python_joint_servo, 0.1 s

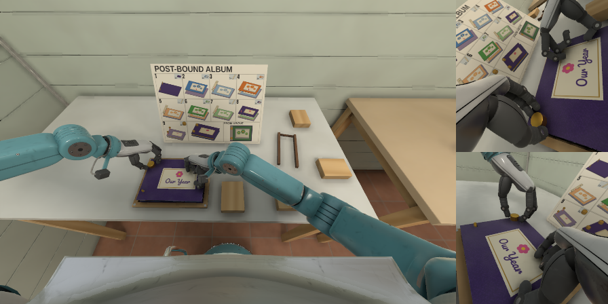R joints 37 8 -59 101 35 -62 40, 378 133 865, -29 41 -86, 82 58 0, 29, tips 16 17 107, 16 77 107, 7 44 74. L joints 76 75 -94 115 76 -35 -2, 431 285 883, -1 1 -100, -72 70 1, 28, tips 16 -25 124, 24 -68 125, 6 -69 125. Torso joints 317. Base. Head 0 54. Camera 137 0 1362, 58 0 -81, 0 -100 0
right.servo_j([0.649, 0.141, -1.032, 1.757, 0.606, -1.079, 0.694])
right.gripper.move(0.029)
right.move_thumb(0.016, 0.017, 0.107)
right.move_index(0.016, 0.077, 0.107)
right.move_middle(0.007, 0.044, 0.074)
left.servo_j([1.333, 1.311, -1.641, 2.015, 1.323, -0.610, -0.035])
left.gripper.move(0.028)
left.move_thumb(0.016, -0.025, 0.124)
left.move_index(0.024, -0.068, 0.125)
left.move_middle(0.006, -0.069, 0.125)
torso.move(0.317)
base.move(0.000, 0.000, 0.000)
head.move(0.001, 0.948)

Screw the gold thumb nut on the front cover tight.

right.servo_j([0.648, 0.142, -1.033, 1.756, 0.603, -1.076, 0.693])
right.move_thumb(0.015, 0.016, 0.107)
left.servo_j([1.138, 1.321, -1.452, 2.130, 0.892, -0.722, 0.572])
left.move_middle(0.006, -0.068, 0.125)
